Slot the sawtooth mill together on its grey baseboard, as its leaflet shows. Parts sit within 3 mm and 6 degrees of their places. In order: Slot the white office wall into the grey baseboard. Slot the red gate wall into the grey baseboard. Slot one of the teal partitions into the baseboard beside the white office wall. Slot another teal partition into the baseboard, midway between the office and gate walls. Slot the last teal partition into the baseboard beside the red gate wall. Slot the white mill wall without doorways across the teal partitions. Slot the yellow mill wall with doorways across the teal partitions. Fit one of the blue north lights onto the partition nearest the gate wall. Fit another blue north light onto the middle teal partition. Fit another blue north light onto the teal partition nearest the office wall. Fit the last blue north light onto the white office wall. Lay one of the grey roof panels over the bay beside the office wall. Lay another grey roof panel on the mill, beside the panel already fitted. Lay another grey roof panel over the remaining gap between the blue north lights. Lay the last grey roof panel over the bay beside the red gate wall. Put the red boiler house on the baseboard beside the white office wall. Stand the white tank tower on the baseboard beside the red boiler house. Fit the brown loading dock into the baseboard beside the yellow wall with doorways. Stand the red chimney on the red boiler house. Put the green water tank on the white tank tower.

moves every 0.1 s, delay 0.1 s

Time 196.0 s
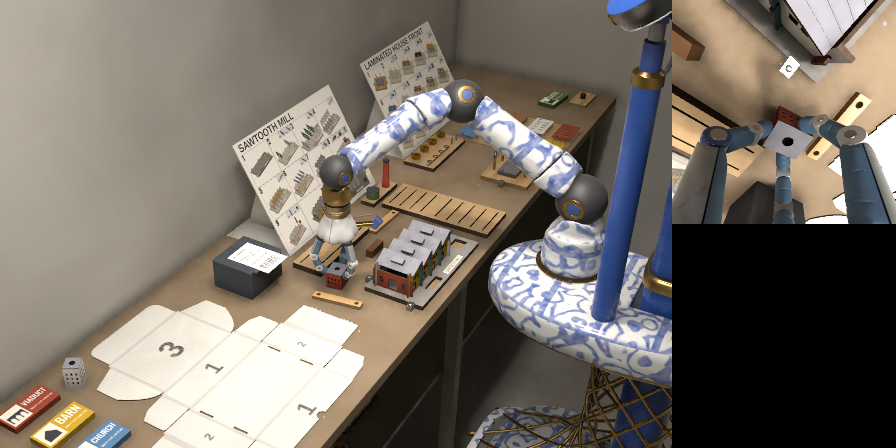C532 R498785665500600500461500408036t500477645i524513646m476513646e568696698

R500498500m516494493
R501491501
R505483504500500501500i484493493
R515477511500501501500
R525474519499502501500e530476516
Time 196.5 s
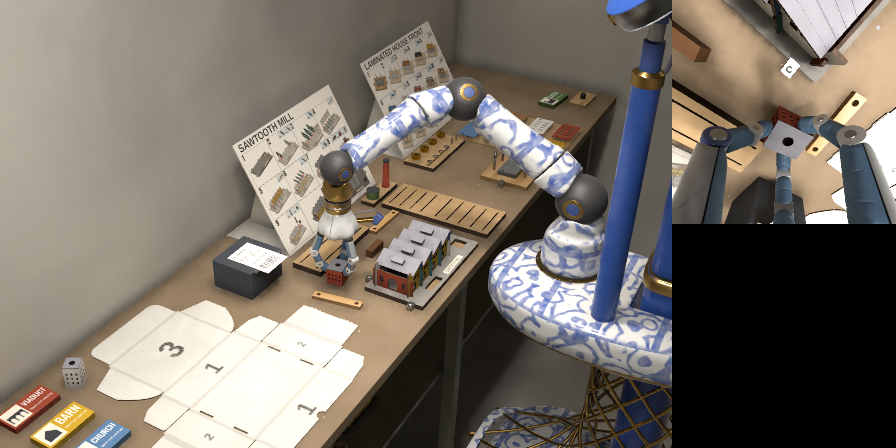C532 R499781666500600500461500408036t500477645i524513646m476513646e570694699

R534474526499503501500e539473519
R539477530500503501500e545471517
R542480531500503501500e548472513
R542482532499503501500e549474510
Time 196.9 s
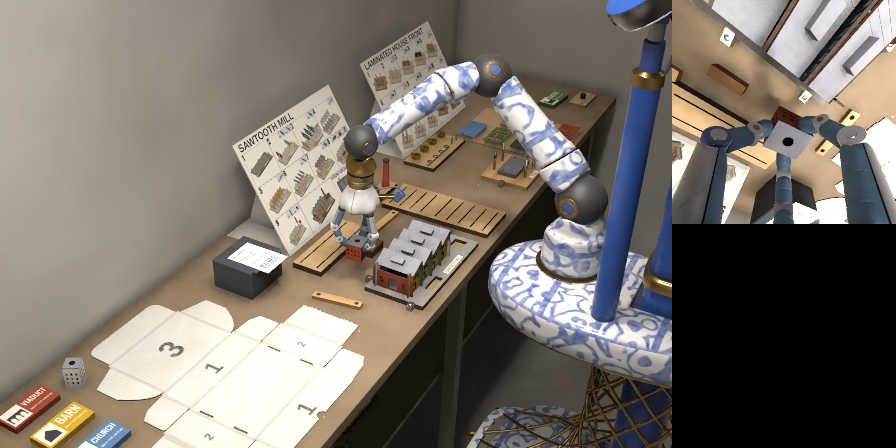C532 R512771676497600499458498409036t500477645i524513646m476513646e586682706

R542483532499503500500t500509497i483494493m517494494e549477506
R542483532500503500500e550479502
R542485532500503501500
R543487533499503501500
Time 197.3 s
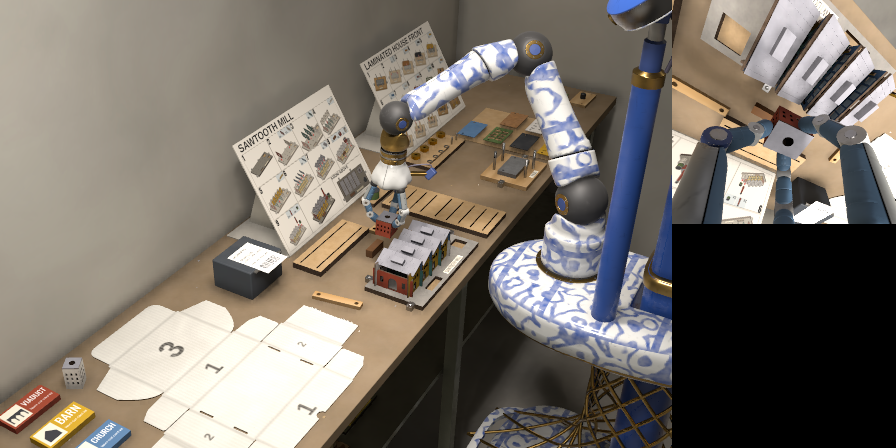C532 R530763690494600499454496411036t500478645i524513646m476514646e607671708

R543494533499503500500
R542505532499503500500
R536522528499503500500i483494493m518495493
R528535521499502501500e515507512
